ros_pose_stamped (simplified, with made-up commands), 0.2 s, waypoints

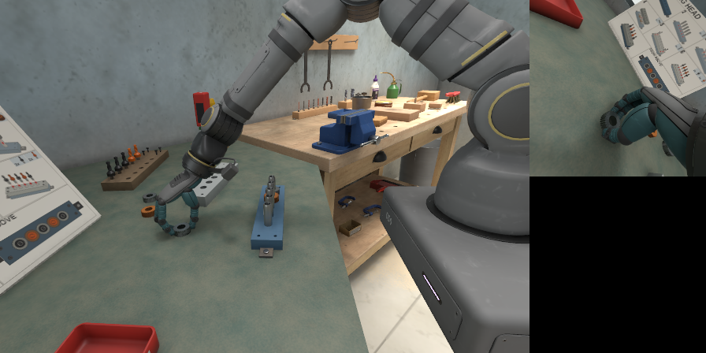R 569 -52 874, 0 -1 -100, 90 43 0, 26, tips 13 19 105, 20 58 105, 6 57 105. Base. Camera 348 378 1167, 10 -91 -39, -99 -9 -4
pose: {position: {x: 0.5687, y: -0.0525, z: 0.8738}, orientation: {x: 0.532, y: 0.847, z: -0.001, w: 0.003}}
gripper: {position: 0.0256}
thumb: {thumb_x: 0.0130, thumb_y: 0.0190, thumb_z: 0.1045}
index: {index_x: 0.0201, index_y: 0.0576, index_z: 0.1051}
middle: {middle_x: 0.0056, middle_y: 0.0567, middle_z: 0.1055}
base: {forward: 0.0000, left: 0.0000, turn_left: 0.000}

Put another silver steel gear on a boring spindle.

pose: {position: {x: 0.5686, y: -0.0524, z: 0.8756}, orientation: {x: 0.532, y: 0.847, z: -0.002, w: 0.003}}
gripper: {position: 0.0106}
thumb: {thumb_x: 0.0133, thumb_y: 0.0251, thumb_z: 0.1036}
index: {index_x: 0.0194, index_y: 0.0552, index_z: 0.1047}
middle: {middle_x: 0.0048, middle_y: 0.0531, middle_z: 0.1041}
